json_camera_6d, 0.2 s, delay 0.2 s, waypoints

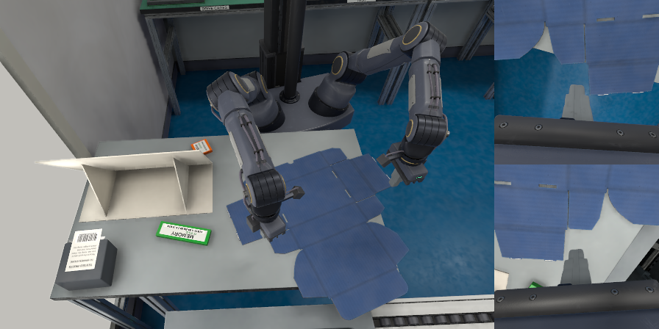R 48 183 849, 4 59 81, 51 68 -53, 0. L 432 51 928, 4 59 81, -22 -78 58, 0. Base. Camera 891, -4 -59 -81
{"right": {"position": [0.048, 0.183, 0.849], "rotation": [0.860, -0.430, 0.275, 0.509, 0.682, -0.525], "gripper": 0.000}, "left": {"position": [0.432, 0.051, 0.928], "rotation": [-0.974, 0.203, -0.096, -0.221, -0.784, 0.580], "gripper": 0.000}, "base": [0.000, 0.000, 0.000]}

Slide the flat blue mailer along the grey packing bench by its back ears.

{"right": {"position": [0.049, 0.206, 0.880], "rotation": [0.865, -0.422, 0.271, 0.501, 0.688, -0.526], "gripper": 0.000}, "left": {"position": [0.434, 0.074, 0.960], "rotation": [-0.972, 0.210, -0.102, -0.230, -0.783, 0.578], "gripper": 0.001}, "base": [0.000, 0.000, 0.000]}
